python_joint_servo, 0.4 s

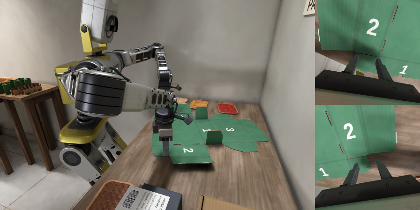R joints 109 57 -124 128 88 -66 65, 336 -205 46, 0 7 -100, 6 -100 -7, 50. L joints 102 45 -118 129 84 -66 86, 326 143 36, 1 -6 -100, 5 -100 6, 50. Torso joints 358. Base. Camera 351 -780 465, -7 92 -38, 100 6 -3
right.servo_j([1.894, 0.994, -2.169, 2.239, 1.535, -1.147, 1.131])
right.gripper.move(0.050)
left.servo_j([1.774, 0.788, -2.061, 2.246, 1.463, -1.148, 1.497])
left.gripper.move(0.050)
torso.move(0.358)
base.move(0.000, 0.000, 0.000)

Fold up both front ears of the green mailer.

right.servo_j([1.852, 0.933, -2.162, 2.227, 1.506, -1.117, 1.189])
left.servo_j([1.783, 0.866, -2.080, 2.297, 1.450, -1.159, 1.469])
